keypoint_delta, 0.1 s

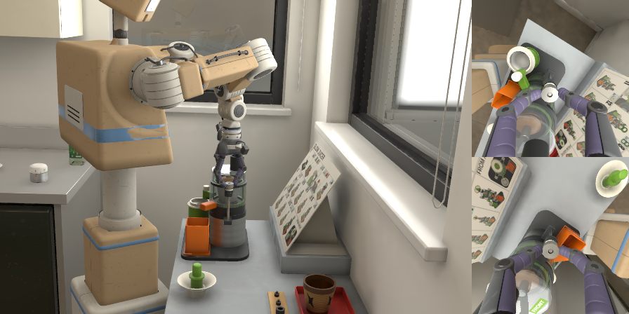R -1 512 1611, 0 100 0, -84 0 -54, 24, tips 0 -20 146, 0 20 146. L -7 513 1808, 0 100 0, 84 0 54, 24, tips 0 19 145, 0 -21 146. Base. Camera 1525, 1 26 97, 100 -4 0

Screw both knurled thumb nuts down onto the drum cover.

R501500500490501478508500523t500511496i500485494 L500500501492499477509499521t500490497i500515495 B500500500
